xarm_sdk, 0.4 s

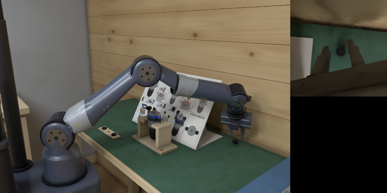R 692 -287 49, 46 20 -87, 40 -92 0, 35. Base. Camera -193 -830 492, 58 77 -28, 80 -60 -1
arm.set_servo_cartesian([692.0, -287.1, 49.0, -179.7, -30.1, 23.2])
arm.set_gripper_position(274)
base.move(0.0, 0.0, 0.0)

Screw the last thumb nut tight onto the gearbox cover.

arm.set_servo_cartesian([691.6, -285.9, 46.0, -179.7, -30.1, 23.2])
